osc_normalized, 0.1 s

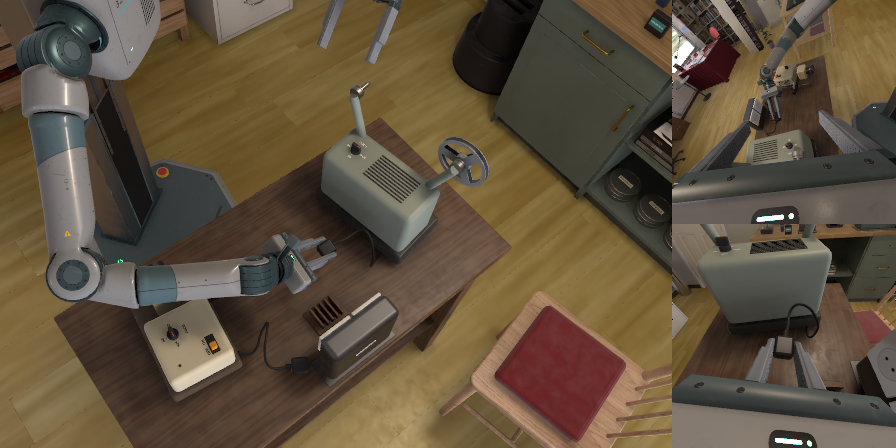R 665 -314 129, 44 68 -59, 76 -63 -17, 35. L 614 -2 467, -15 -79 -60, -85 41 -33, 128. Camera 756 -965 1429, -6 49 -87, 97 24 7

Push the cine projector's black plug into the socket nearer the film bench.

[0.007, -0.018, 0.058, 0.155, 0.045, -0.137, 1.00, 0.000, 0.000, 0.000, 0.000, 0.000, 0.000, -1.00]
